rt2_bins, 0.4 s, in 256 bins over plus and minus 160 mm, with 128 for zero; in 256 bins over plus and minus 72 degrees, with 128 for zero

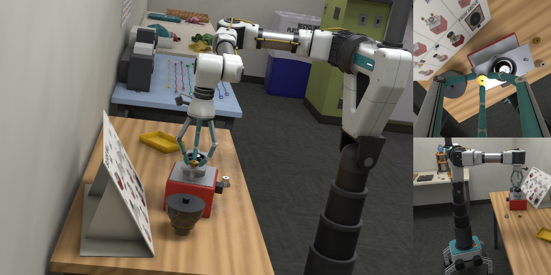R 540 -18 176, 0 0 -100, -96 -28 0, 30, tips 0 -22 199, 18 10 199, -18 11 199. Base. Camera 923 1397 772, -26 -91 -33, -96 23 14

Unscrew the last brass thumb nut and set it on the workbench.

0 128 128 129 127 128 41 205 128 127 128 129 129 128 127 129 128 128 128 128
